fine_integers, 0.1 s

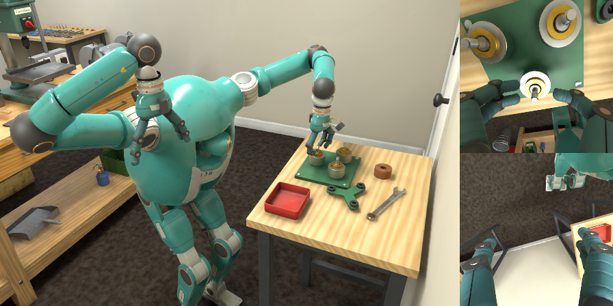R 280 -300 1161, 0 0 -100, 0 100 0, 126, tips 0 -75 146, 12 74 147, -12 74 147. L 381 285 921, -1 1 -100, -1 -100 -1, 46, tips 0 32 130, 12 -31 130, -12 -31 130. Base. Camera 957 -749 1591, -61 62 -50, 73 68 -5
28042,-29955,116103,1,31398,36,12610,0,-7490,14558,1151,7365,14673,-1151,7365,14673,38148,28477,92124,-31339,213,188,4615,0,3240,12953,1151,-3071,13026,-1152,-3100,13008,0,0,0

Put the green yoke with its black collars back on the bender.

28045,-29953,116099,2,31399,36,12610,0,-7487,14559,1151,7360,14675,-1152,7360,14675,38112,28487,92536,-31336,212,215,4633,0,3250,12964,1151,-3084,13019,-1151,-3096,13003,0,0,0
